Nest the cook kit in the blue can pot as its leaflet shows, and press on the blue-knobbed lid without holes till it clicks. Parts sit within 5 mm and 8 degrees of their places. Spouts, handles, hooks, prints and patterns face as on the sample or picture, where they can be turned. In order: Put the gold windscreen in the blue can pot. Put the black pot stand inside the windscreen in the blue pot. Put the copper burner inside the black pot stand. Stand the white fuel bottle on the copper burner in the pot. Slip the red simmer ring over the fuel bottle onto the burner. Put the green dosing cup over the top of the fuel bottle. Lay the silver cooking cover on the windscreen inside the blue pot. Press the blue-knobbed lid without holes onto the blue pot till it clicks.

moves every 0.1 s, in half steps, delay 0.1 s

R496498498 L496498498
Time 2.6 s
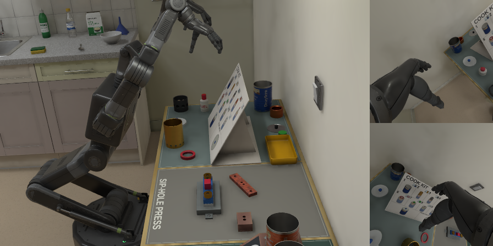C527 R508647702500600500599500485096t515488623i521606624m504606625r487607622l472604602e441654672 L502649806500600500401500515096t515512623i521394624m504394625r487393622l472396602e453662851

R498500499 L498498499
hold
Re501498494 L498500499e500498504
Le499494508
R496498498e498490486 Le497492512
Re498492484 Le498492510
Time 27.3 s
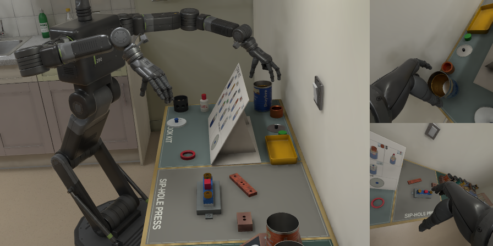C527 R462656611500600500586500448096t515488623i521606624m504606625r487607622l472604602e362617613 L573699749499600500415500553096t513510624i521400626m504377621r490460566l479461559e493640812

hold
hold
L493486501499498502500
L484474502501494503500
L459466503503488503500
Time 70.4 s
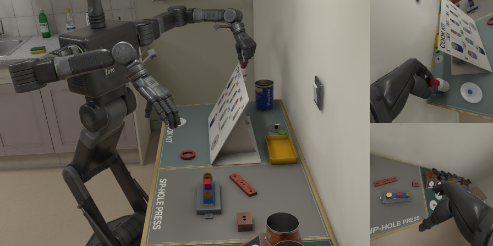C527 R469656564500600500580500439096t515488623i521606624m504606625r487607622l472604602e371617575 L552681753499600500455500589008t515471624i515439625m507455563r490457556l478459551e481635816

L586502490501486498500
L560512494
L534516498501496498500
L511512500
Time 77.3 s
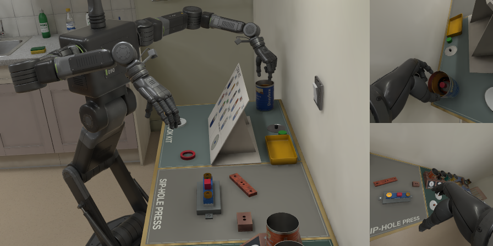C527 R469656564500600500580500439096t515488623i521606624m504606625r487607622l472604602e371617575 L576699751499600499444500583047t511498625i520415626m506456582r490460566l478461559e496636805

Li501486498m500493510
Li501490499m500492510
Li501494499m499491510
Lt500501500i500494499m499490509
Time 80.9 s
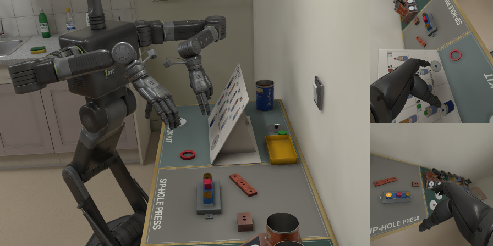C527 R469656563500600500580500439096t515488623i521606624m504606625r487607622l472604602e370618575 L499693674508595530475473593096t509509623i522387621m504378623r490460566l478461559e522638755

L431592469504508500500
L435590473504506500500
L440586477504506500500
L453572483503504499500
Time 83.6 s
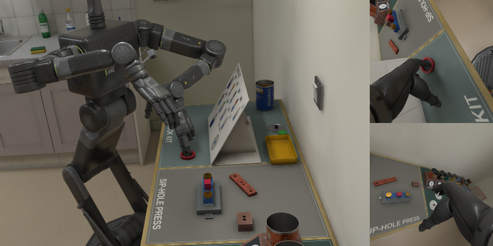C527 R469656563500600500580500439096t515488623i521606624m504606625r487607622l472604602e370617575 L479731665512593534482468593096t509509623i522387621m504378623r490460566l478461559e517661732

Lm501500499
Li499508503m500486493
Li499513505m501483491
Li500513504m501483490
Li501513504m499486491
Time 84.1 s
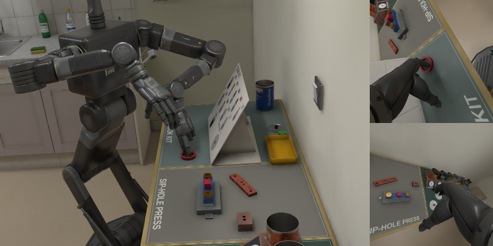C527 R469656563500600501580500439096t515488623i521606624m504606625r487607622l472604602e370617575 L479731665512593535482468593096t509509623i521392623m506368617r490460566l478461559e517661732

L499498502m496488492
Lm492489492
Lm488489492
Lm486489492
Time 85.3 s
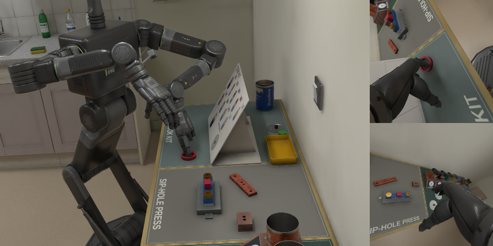C527 R469656563500600500580500439096t515488623i521606624m504606625r487607622l472604602e370617575 L479731665512593535482467593096t509509623i519391623m506365616r490460566l478461559e517661732

Lm495486489
Lm489487489
L499496502m486488490
L499484502m486488490
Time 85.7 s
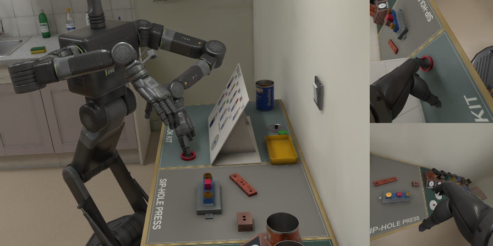C527 R469656563500600500580500439096t515488623i521606624m504606625r487607622l472604602e370617575 L479731665512593535482467593096t509509623i519391623m506364616r490460566l478461559e517661732

L501466503m486489491
L506444507m487488490
L512426512m489486488e514456513
L530410522m493484487e518442532
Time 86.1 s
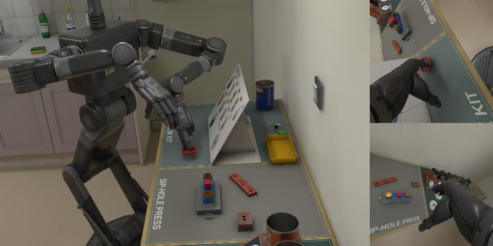C527 R469656563500600501580500439096t515488623i521606624m504606625r487607622l472604602e370617575 L480724665512593535482468593096t509509623i518391623m500366618r490460566l478461559e518658732

L545404531m497484487e520434553
L556402541500502500500m500484487e515434568
L561402545m501486488e509436577
L565404547m500487489e503440580
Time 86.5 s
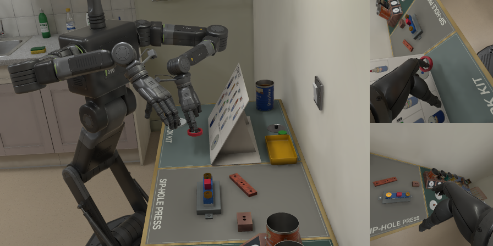C527 R469656563500600501580500439096t515488623i521606624m504606625r487607622l472604602e370617575 L489705671512593534483468593096t509509623i519390622m505364617r490460566l478461559e522646741

L563406546502502501500m496488490e499444581
L565408547m492489490
L566408547500502500500m488490490
L567414552500502500500m486491490
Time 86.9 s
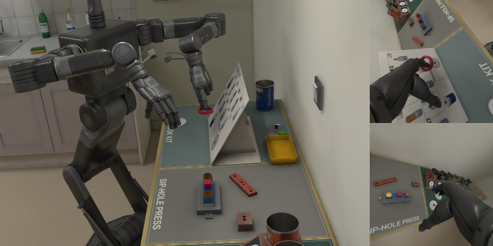C527 R469656563500600500580500439096t515488623i521606624m504606625r487607622l472604602e370617575 L502687680512593535484467593096t509509623i520391623m506364616r490460566l478461559e522635757

L568416555m486488488
L570418558500502500500m487486487
L574422560m491486489
L574428564m495487490
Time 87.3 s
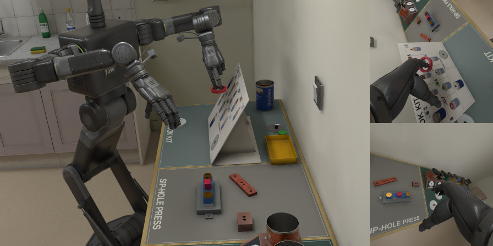C527 R469656564500600500580500439096t515488623i521606624m504606625r487607622l472604602e370617575 L514672689512593534485468594096t509509623i518391623m501367616r490460566l478461559e518629772

L574434569502502501500m498487491
L576444574m501487491
L578456579501504498500m502488491
L578470585m500487490
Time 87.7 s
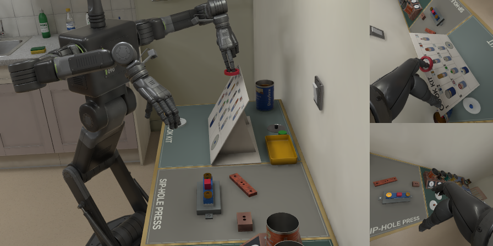C527 R469656564500600500580500439096t515488623i521606624m504606625r487607622l472604602e370617575 L531659704512593534487468594096t509509623i519391623m505365616r490460566l478461559e513628782

L576484589m497487490
L575498593500502500500m492487490
L570512593m488487490
L567526594503502499500m486487489
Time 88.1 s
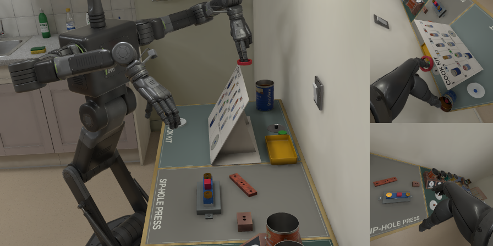C527 R469656564500600500580500439096t515488623i521606624m504606625r487607622l472604602e370617575 L545656719513593533488468594096t509509623i520391623m508364616r490460566l478461559e508629791

L563536594501502498500m486486487
L557548592501502498500m486485486
L551558587501502498500m488485486
L544568583m491485486
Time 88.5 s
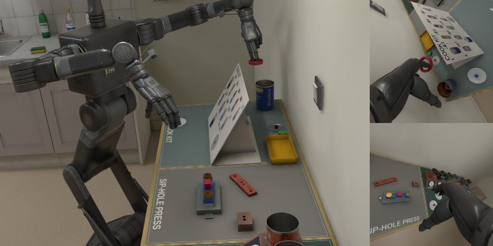C527 R469656564500600500580500439096t515488623i521606624m504606625r487607622l472604602e370617575 L558663738514593534489468594096t509509623i518390622m501365617r490460566l478461559e502632799

L540576582500502500500m494484486
L535580577500502500500m497484487
L534582575m500484487
L531578569501502498500m500484486
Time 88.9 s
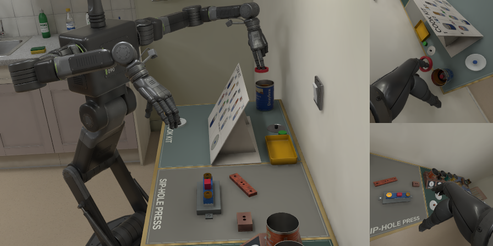C527 R469656564500600500580500439096t515488623i521606624m504606625r487607622l472604602e370617575 L568680756514593534491467594096t509509623i518390622m504363616r490460566l478461559e498634803

L526570560m498485487
L518556543m494485487
L510540526m490486487
L502520510m486487487
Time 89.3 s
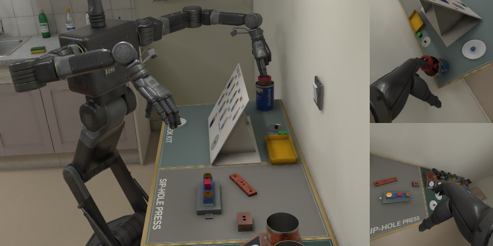C527 R469656564500600500580500439096t515488623i521606624m504606625r487607622l472604602e370617575 L573694767514593534491467594096t509509623i519390622m507362615r490460566l478461559e497635804

Lm486488488
Lm485487487
Lm487485486
Lm490485486
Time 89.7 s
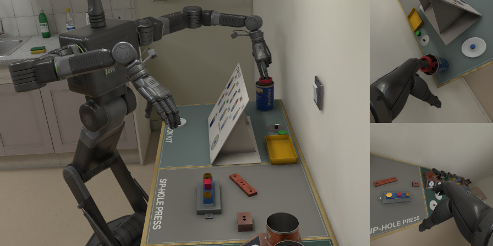C527 R469656564500600500580500439096t515488623i521606624m504606625r487607622l472604602e370617575 L573696768515593534491467594096t509509623i518390622m502365616r490460566l478461559e497635804

Lm494485486
Lm497484487
L495496496m499485487
Lm500485488
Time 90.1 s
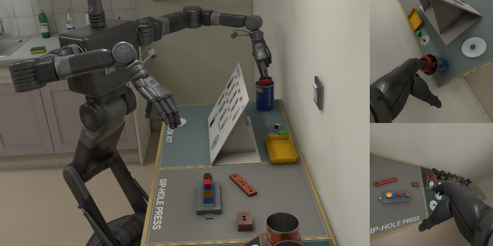C527 R469656564500600500580500439096t515488623i521606624m504606625r487607622l472604602e370617575 L573696768515593534491467594096t509509623i518389622m504363616r490460566l478461559e497635804

Li504516505m498485487
Lm495486488
Lm491486487
Lm487486487
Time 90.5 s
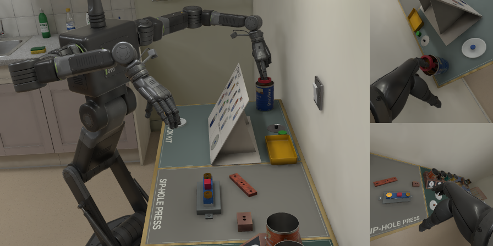C527 R469656564500600500580500439096t515488623i521606624m504606625r487607622l472604602e370617575 L573696767515593534491467594096t509509623i519390622m507362615r490460566l478461559e497635804

Lm485487488
Lm485487488
hold
Lm489486486
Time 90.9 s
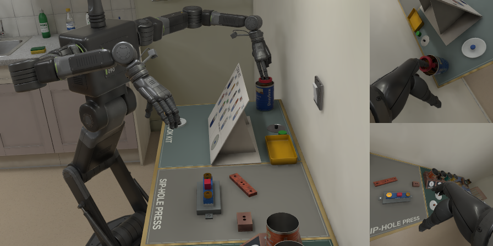C527 R469656564500600500580500439096t515488623i521606624m504606625r487607622l472604602e370617575 L573696767515593534491467594096t509509623i518389622m501363616r490460566l478461559e497635804

Lm492486487
L498498499m495487488
L497504503505500502500m498486487
L496512505511500505500m500485487
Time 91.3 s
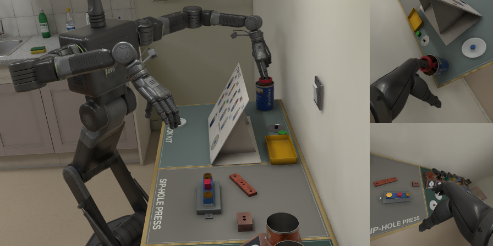C527 R469656564500600500580500439096t515488623i521606624m504606625r487607622l472604602e370617575 L573696767515593534491467594096t509509623i518389622m502364616r490460566l478461559e497635804

L496522505m500485487
L497530501504500502500
L498534499m494487489
L496534498m489488490
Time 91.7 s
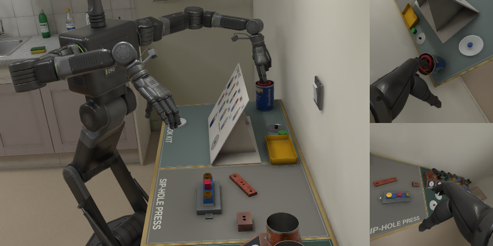C527 R469656564500600500580500439096t515488623i521606624m504606625r487607622l472604602e370617575 L573701768512592538492462592096t509509623i520390622m508362615r490460566l478461559e498636803

L498526499m486489490
L497520501m486489491
Lm486489490
L496502498m488487488
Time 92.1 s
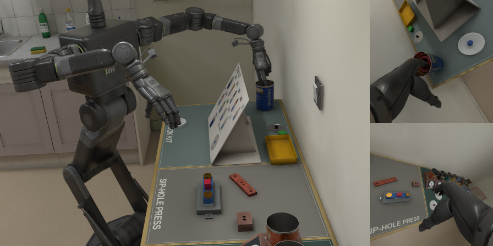C527 R469656564500600500580500439096t515488623i521606624m504606625r487607622l472604602e370617575 L573706768512591538492462592096t509509623i519390622m503364616r490460566l478461559e499637802

Lm491486487
Lm495486487
Lm498485487
Li501492496m501500498
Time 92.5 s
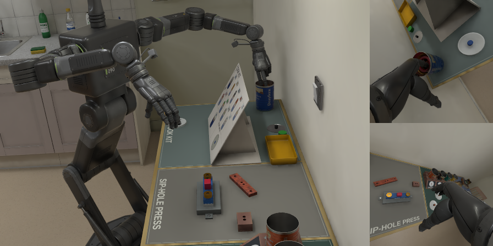C527 R469656564500600500580500439096t515488623i521606624m504606625r487607622l472604602e370617575 L573707768512592538492462592096t509509623i518390622m501365617r490460566l478461559e499637802

Li502493496m502504501
Li502493496m501508504
Li502490494m502510505
Li502489493m500505503
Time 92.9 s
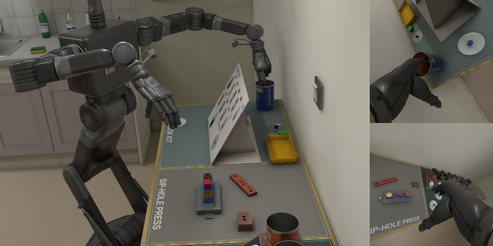C527 R469656564500600500580500439096t515488623i521606624m504606625r487607622l472604602e370617575 L573707768512592538492462592096t509509623i520383619m504368617r490460566l478461559e499637802

Li501492496m500503502
Lm499500501
Lm499499501
Lm499498500
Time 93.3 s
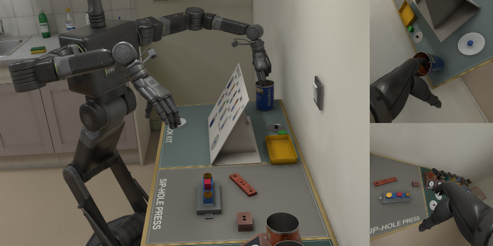C527 R469656564500600500580500439096t515488623i521606624m504606625r487607622l472604602e370617575 L573707768512592538492463592096t509509623i522372612m504372620r490460566l478461559e499637802

Lm499498500
Lm500498499
Lm501499499
Lm501500498
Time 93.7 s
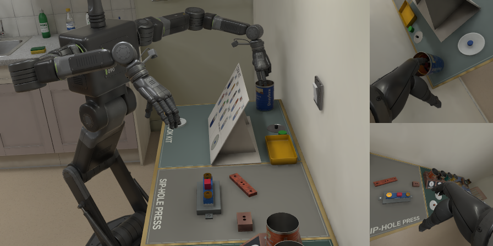C527 R469656564500600500580500439096t515488623i521606624m504606625r487607622l472604602e370617575 L573707768512592538492463592096t509509623i522373613m503370620r490460566l478461559e499637802

Lm502500498
Lm502501498
Lm500501500
L498490499i501501500m499501501
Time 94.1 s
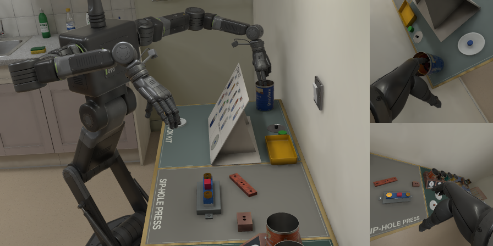C527 R469656564500600500580500439096t515488623i521606624m504606625r487607622l472604602e370617575 L573707768512592538492462592096t509509623i522373613m505371618r490460566l478461559e499637802

L498480499m499500502
L498466499i501500500
L496450498
L498438499
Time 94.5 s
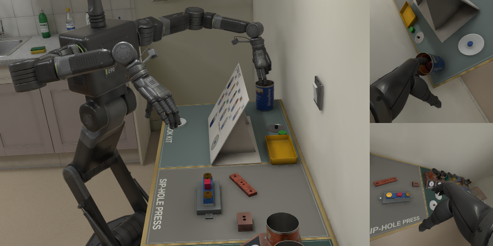C527 R469656564500600500580500439096t515488623i521606624m504606625r487607622l472604602e370617575 L573704768512592538492462592096t509509623i523374613m504371620r490460566l478461559e499637802

L497432501
L497440501i501500500
L496454498
L498472499
